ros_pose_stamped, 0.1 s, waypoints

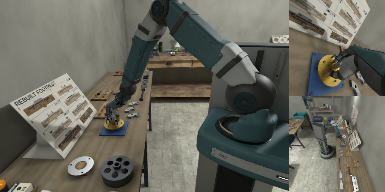R 8 -571 50, 0 -1 -100, -12 -99 1, 27, tips 14 25 124, 23 66 125, 6 67 126. Base. Camera 542 -1 508, -76 -52 -39, -55 83 -4
pose: {position: {x: 0.0082, y: -0.5714, z: 0.0504}, orientation: {x: 0.998, y: -0.059, z: 0.000, w: 0.005}}
gripper: {position: 0.0269}
thumb: {thumb_x: 0.0143, thumb_y: 0.0246, thumb_z: 0.1244}
index: {index_x: 0.0233, index_y: 0.0663, index_z: 0.1253}
middle: {middle_x: 0.0058, middle_y: 0.0666, middle_z: 0.1255}
base: {forward: 0.0000, left: 0.0000, turn_left: 0.000}

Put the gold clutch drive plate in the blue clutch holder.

pose: {position: {x: 0.0084, y: -0.5715, z: 0.0502}, orientation: {x: 0.999, y: -0.053, z: -0.002, w: 0.008}}
gripper: {position: 0.0318}
thumb: {thumb_x: 0.0153, thumb_y: 0.0237, thumb_z: 0.1244}
index: {index_x: 0.0237, index_y: 0.0706, index_z: 0.1254}
middle: {middle_x: 0.0058, middle_y: 0.0708, middle_z: 0.1256}
base: {forward: -0.0004, left: 0.0000, turn_left: 0.001}
